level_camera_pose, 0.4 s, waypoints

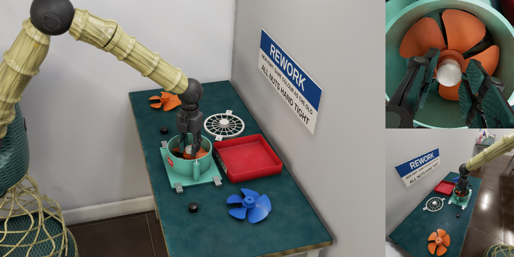R -11 945 1217, 0 100 0, 88 0 -48, 37. Camera 1025, 0 58 82, 100 0 0
R497736554500600500588500452037

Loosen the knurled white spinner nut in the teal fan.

R497736554499600500553500415037
